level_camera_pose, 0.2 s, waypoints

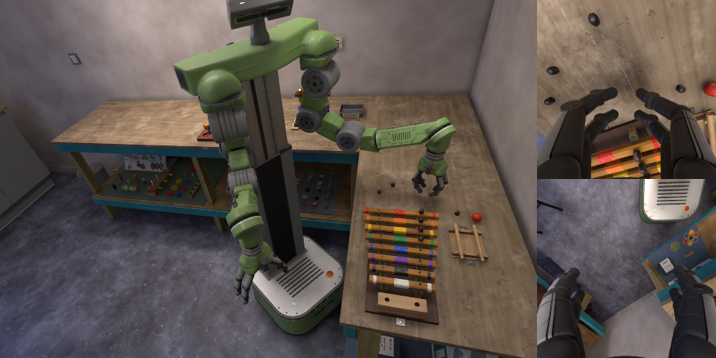R -145 810 541, 0 100 0, 80 0 60, 126, tips 18 -74 147, 18 74 147, -18 74 147, -18 -74 147. L 473 879 917, -1 100 -1, 75 0 -66, 25, tips 18 20 147, 18 -20 146, -18 -20 146, -18 20 147. Base. Camera 955, -10 62 78, 99 15 0
R464702385500600500580500560126t500500500i500500500m500500500r500500500 L618720479499600499575500434025t500500500i500500500m500500500r500500500 B500500500

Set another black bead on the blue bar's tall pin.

R464703385500600500580500560126 L622723491500600500583500444025r500499500
